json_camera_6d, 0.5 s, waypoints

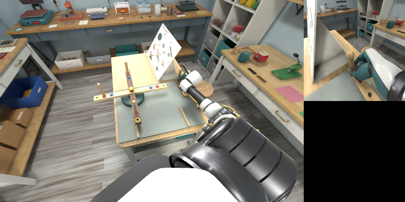R 209 -171 918, -48 19 86, 63 -61 48, 4, tips 15 32 124, 16 58 125, 6 44 73, -10 40 64, -21 40 58. Base. Head -37 52. Camera 668, 0 -62 -79
{"arm": {"position": [0.209, -0.171, 0.918], "rotation": [-0.612, -0.772, -0.171, 0.632, -0.608, 0.481], "gripper": 0.004, "thumb": [0.015, 0.032, 0.124], "index": [0.016, 0.058, 0.125], "middle": [0.006, 0.044, 0.073], "ring": [-0.010, 0.040, 0.064], "little": [-0.021, 0.040, 0.058]}, "base": [0.000, 0.000, 0.000], "head": [-0.649, 0.900]}

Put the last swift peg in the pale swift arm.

{"arm": {"position": [0.197, -0.186, 0.886], "rotation": [-0.610, -0.774, -0.170, 0.635, -0.606, 0.479], "gripper": 0.000, "thumb": [0.016, 0.044, 0.121], "index": [0.017, 0.049, 0.122], "middle": [0.006, 0.044, 0.068], "ring": [-0.010, 0.040, 0.060], "little": [-0.021, 0.040, 0.055]}, "base": [0.000, 0.000, 0.000], "head": [-0.648, 0.900]}
